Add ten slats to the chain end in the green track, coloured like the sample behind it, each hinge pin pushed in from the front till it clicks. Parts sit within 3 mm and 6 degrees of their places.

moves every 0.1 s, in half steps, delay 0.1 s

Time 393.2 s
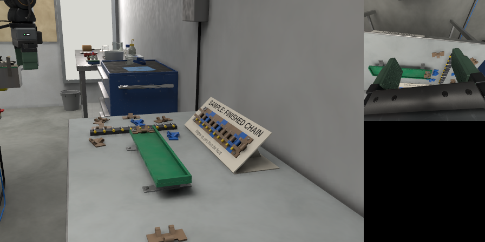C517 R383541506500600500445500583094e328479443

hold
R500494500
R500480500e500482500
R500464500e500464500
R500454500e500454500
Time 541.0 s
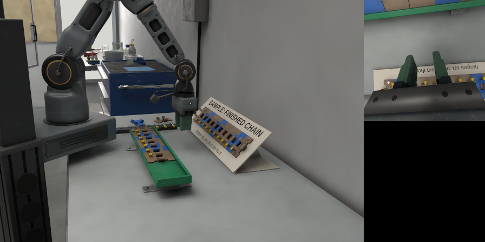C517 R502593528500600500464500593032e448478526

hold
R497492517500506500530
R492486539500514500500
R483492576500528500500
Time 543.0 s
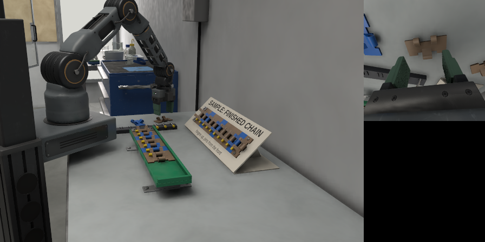C517 R480607622500600500575500566062e444498575

hold
hold
hold
R502514499501500502494
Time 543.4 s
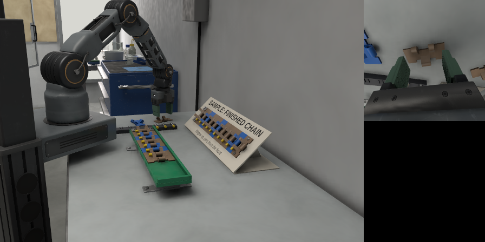C517 R480609624500600500577500564062e444499576

R500528500501500502490
R500530500
R500520500500498500460
R500508500500498500460
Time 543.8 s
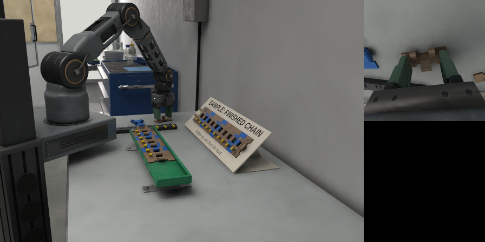C517 R480614624499600500577500564052e445502578

R500502500500500500460
R500502500500500500490
R502498499500500500490
R502482492500502500490
R501460480
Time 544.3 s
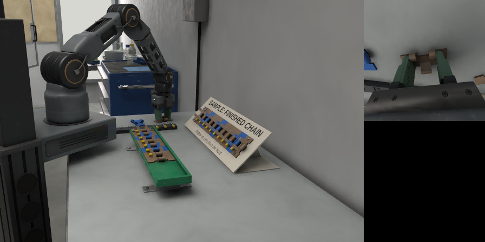C517 R480614624499600500577500564042e445503578

R503444443500504500500
R505442406500508500500
R507450380500510500500
R507460373497510499500
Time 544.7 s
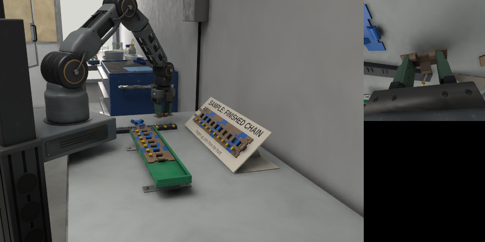C517 R481604613500600501579500562042e443492569

R507468369497510499500
R507474366498510501500
R508480363500510500500
R509482365500510500500
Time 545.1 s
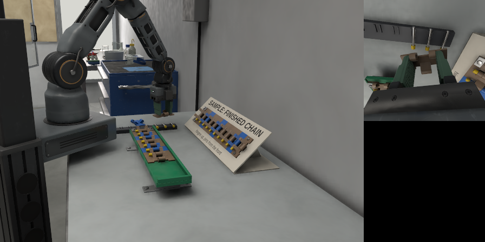C517 R482597585500600501583500556042e441480553

R507484366498510501500
R506488364498510501500
R508490363497510499500
R508490363497510499500
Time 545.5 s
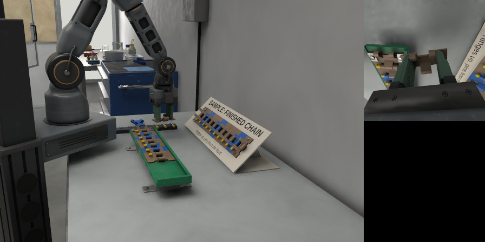C517 R483594557499600501587500549042e439474538

R508492363497510499500
R508496363500510500500
R510498362500510500500
R510498362497510499500
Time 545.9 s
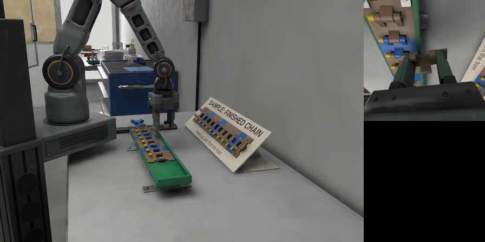C517 R485592528500600501590500543042e437472526

R507500361497510499500
R507504361498510501500
R508508363498512501500
R508510367497510499500
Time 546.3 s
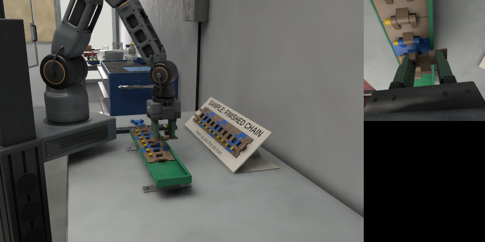C517 R486592499500600501593500536042e439474514

R507514383497508499500
R505520403498508501500
R503524436
R503524465
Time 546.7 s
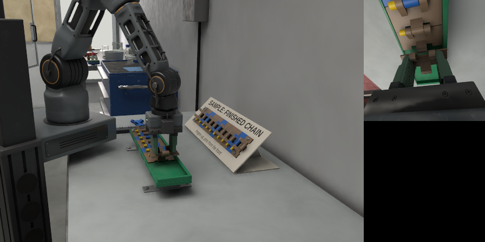C517 R488595475500600501596500529042e443479502

R503516486
hold
hold
hold
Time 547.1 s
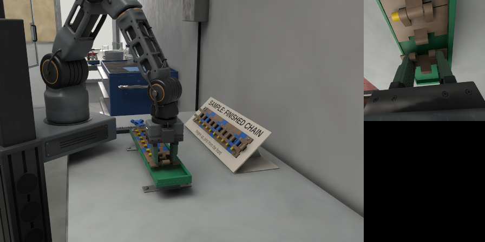C517 R488598470500600500596500529042e445482499

R499506503
R501512504
R502512506
R502510506
R501508509
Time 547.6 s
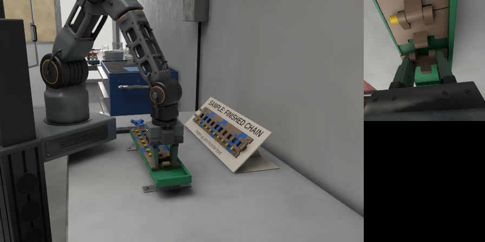C517 R488600471500600500596500529042e446482499

R498508511
R496506512
R495504515
R496502512
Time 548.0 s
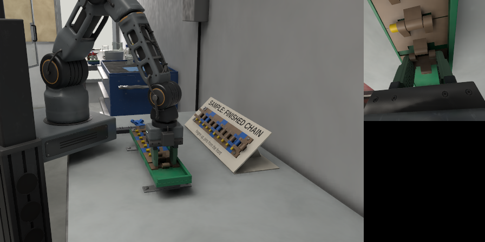C517 R488602473500600500596500529042e447483499

R498502508
hold
hold
R500502500499500498511
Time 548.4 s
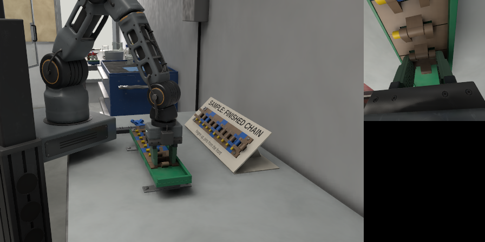C517 R487602475500600500596500529042e447482500

hold
hold
R500502500
hold
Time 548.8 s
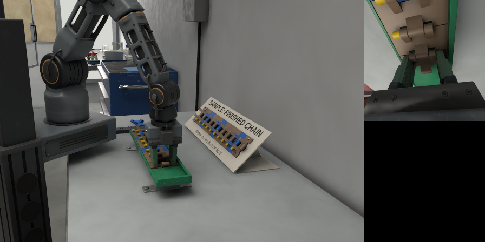C517 R487602475500600500596500529048e446482500

hold
R500496500
R500480500
R499464506500496500500
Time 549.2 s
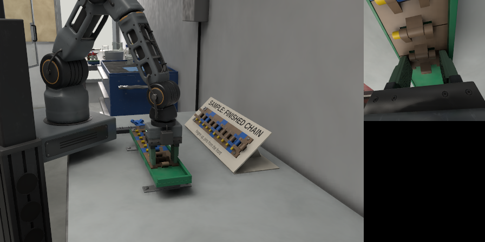C517 R487602475500600500596500529053e446482500

R498462533500474500500
R494472564501446502478
R492482594501420502500
R490488612500404500500
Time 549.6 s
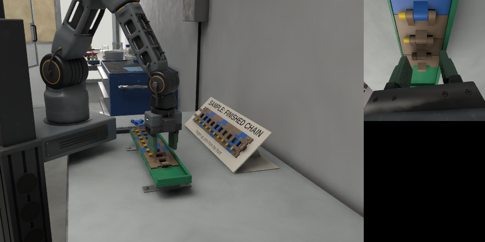C517 R486595484500600500585500553053e442477506

R488492620502398499500
R487494621503398501500
R488498620501398502500
R489500622500396500500
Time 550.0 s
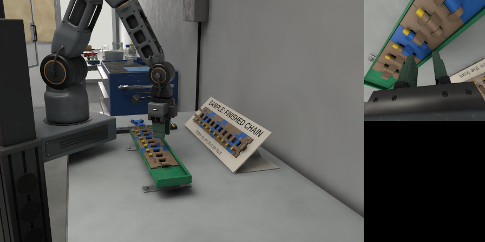C517 R484593509500600500526500596031e438473517

R495502623502396499500
R499504623503396501500
R492506623501398502500
R482510622501398502500
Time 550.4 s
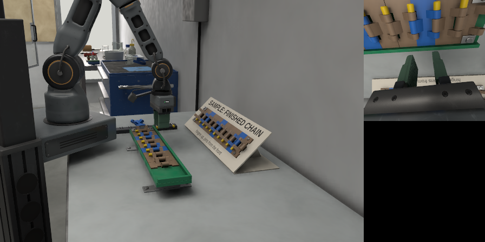C517 R483593535500600500452500588031e437472528

R479512621503396501500
R484516621503396501500
R488522620502398499500
R491528616502402499500
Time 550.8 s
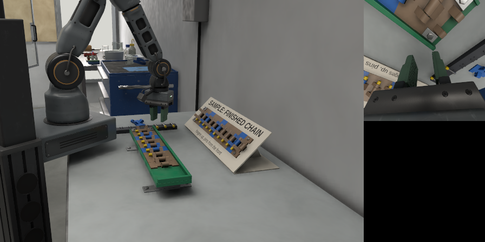C517 R479596560500600499405500531031e438474539

R491536599501416502500
R494542578501436502500
R498540547503460501500
R500534522502480499500
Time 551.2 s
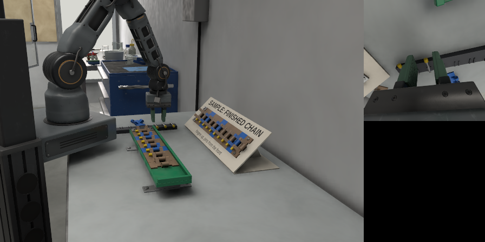C517 R477604580500600499403500476031e442480552

R500520507
hold
hold
hold
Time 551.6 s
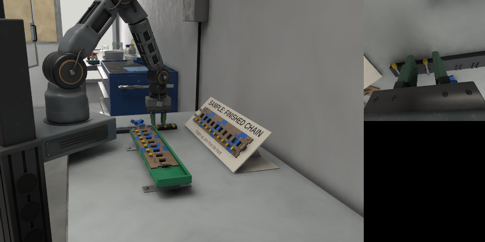C517 R477607581500600500404500471031e444484556

R501518502501500502493
R501532502501500502492
R501530502
R500516500
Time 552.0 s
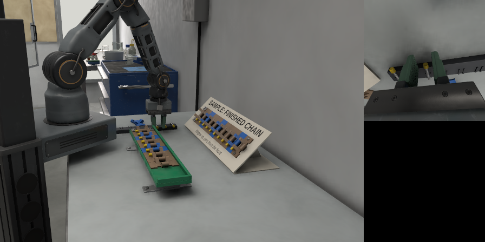C517 R477611581499600500404500471024e446486557

hold
hold
R500500500500500500478
hold
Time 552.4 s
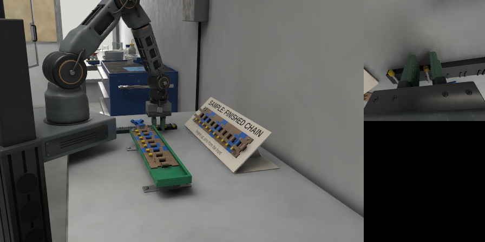C517 R477613581500600500404500471018e448487558

hold
hold
R500498500
R500490500
R501478497500502500500
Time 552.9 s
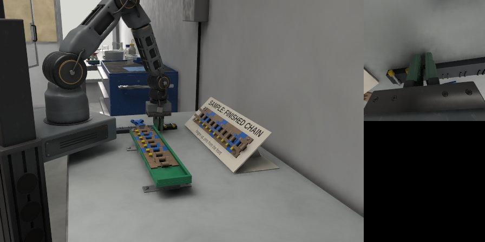C517 R477613581500600500404500471009e447487558

R498458487500506500500
R496442472500512500500
R492438445500522500500
R489446421500532500500
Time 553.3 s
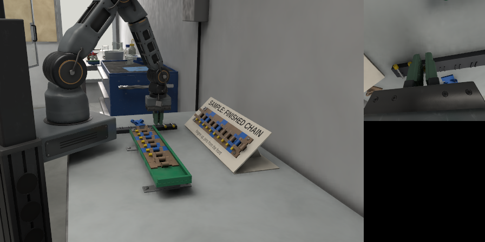C517 R477604579500600501403500475009e443481553

R487460411500536500500
R489472411498536501500
R507482416498538501500
R528488422497538499500
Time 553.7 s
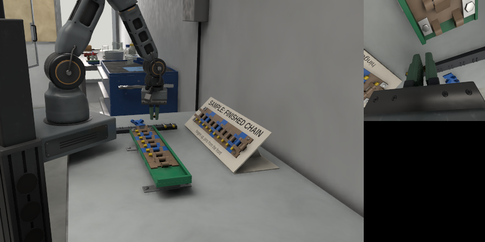C517 R474595561500600501400500500009e435473540

R539490421497538499500
R540492416500538500500
R531496405500538500500
R517498398498538501500
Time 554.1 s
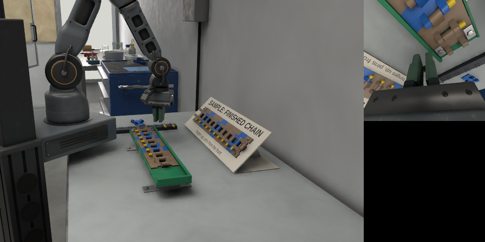C517 R481593544500600501404500527009e436472532

R497500394497538499500
R479502392499536498500
R464504394499536498500
R457506399498536501500
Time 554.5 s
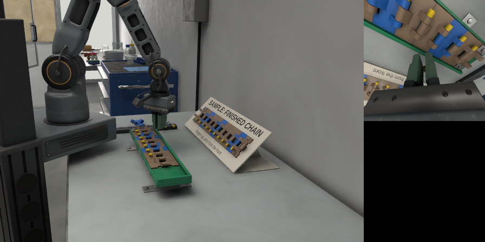C517 R481593522500600501415500552009e435471524

R459508402498538501500
R467508402498538501500
R466510405498538501500
R462512410498538501500
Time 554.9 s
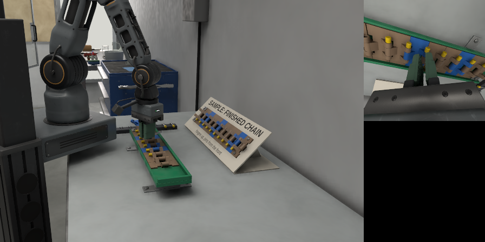C517 R472594501500600501432500573009e432471515

R458514418498538501500
R459516424498536501500
R471520423498536501500
R485524426498532501500
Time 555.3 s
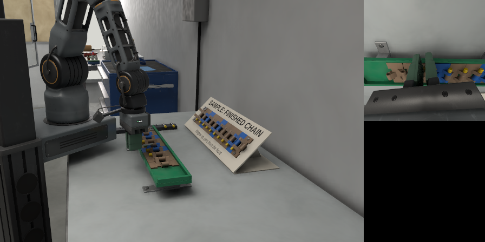C517 R464596484500600501454499589009e431472507

R502526446498524501500
R513524470500514500500
R517516489499506498500
R514506500
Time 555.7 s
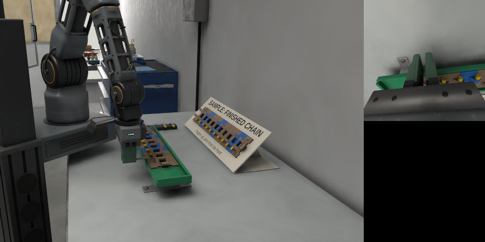C517 R463601473500600501471499596009e435476498

R512500504
R512500504
R511500502
R509500503
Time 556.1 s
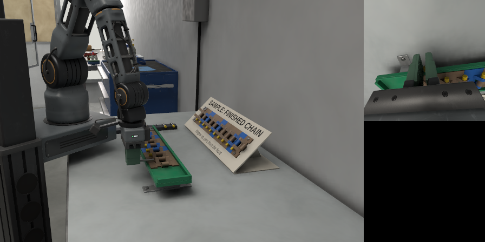C517 R466602473500600500472500596009e436477498

hold
hold
hold
R508500502
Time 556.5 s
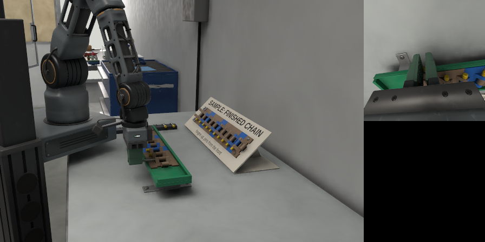C517 R467602473500600500472500596009e437477498

R515500505
R523500506
R527500508
R530500509
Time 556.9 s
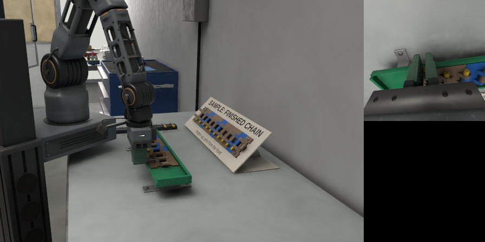C517 R471602474500600500472500596009e438478499

R533500510
R532500508
R529500507
R519500504
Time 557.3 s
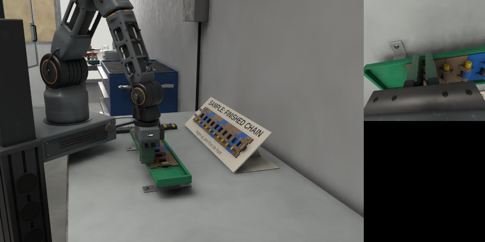C517 R476602476500600500472500596009e441479500

hold
hold
R511500502
R506500501
R502500499501500497510
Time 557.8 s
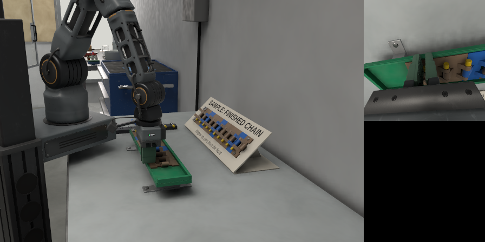C517 R476602476499600500472500596009e442479500

R499500498501500497509
R499500498
R499500498500500500500
hold
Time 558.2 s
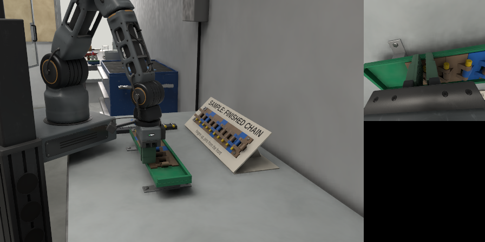C517 R476602476500600500472500596015e441479500

R500500500
R500498500500500500515
R500488500
R500480500
R498484501
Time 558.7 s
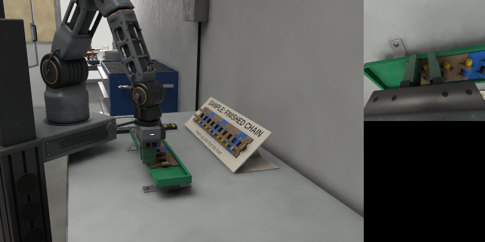C517 R476601476500600500472500596018e441479500

hold
hold
hold
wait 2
R499488513500500500530
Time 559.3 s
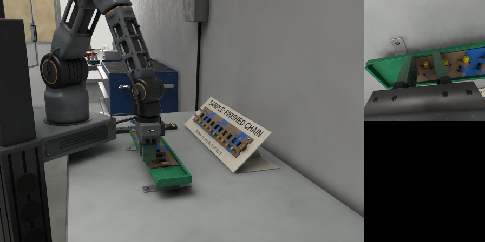C517 R476599476500600500472500596033e439477501

R496478534500498500500
R489478570500496500500
R483486602500494500500
R490490619500494500500
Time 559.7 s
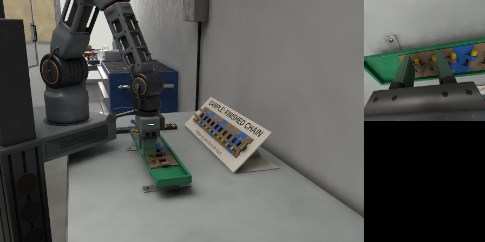C517 R475596483500600500471500596046e436474506

R502492623500494500500
R523496622500494500500
R541500619502494499500
R546502621503494501500
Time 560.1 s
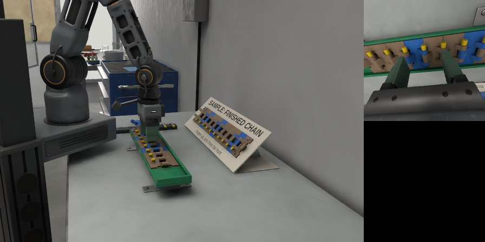C517 R475594509500600499466501594063e434471518

R537502622503494501500
R516502626502494499500
R492502625502494499500
R464502620
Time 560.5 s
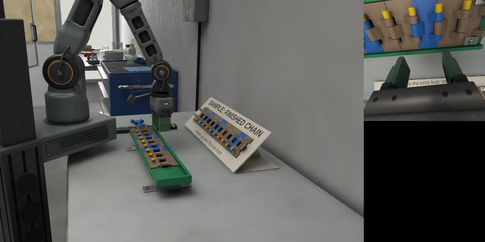C517 R482595534500600499462500593063e438473529

R441504611500496500500
R423506601500494500500
R415508597503494501500
R423510601503494501500
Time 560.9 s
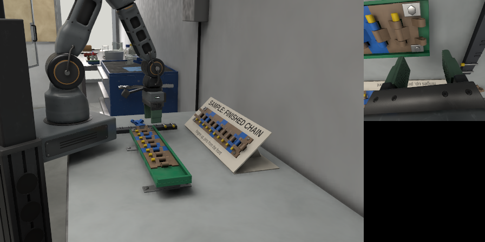C517 R471595558500600499459501591063e433472539

R437512608503492501500
R456516618501492502500
R469518624501494502500
R477522625501494502500
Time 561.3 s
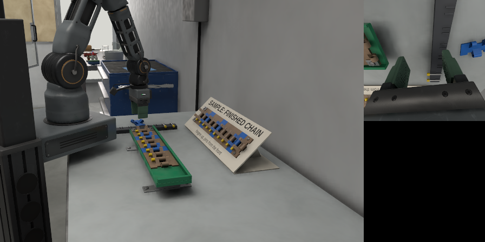C517 R458598580500600499455501589063e429474550

R480526619503494501500
R483532602502494499500
R486536581
R491536552501498502500
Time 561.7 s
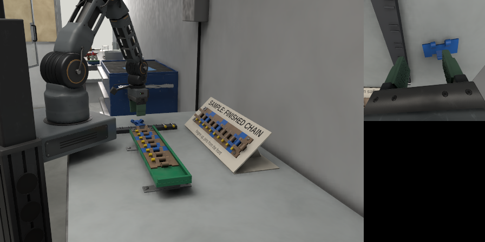C517 R453603604500600500451501587063e430482565

R496530527
R501518509
hold
hold
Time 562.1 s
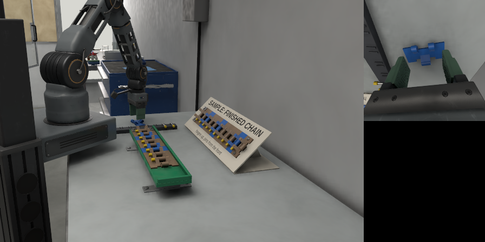C517 R452609611500600500450500587063e431487572

hold
R499514498502500499494
R499528498502502499490
R499528498
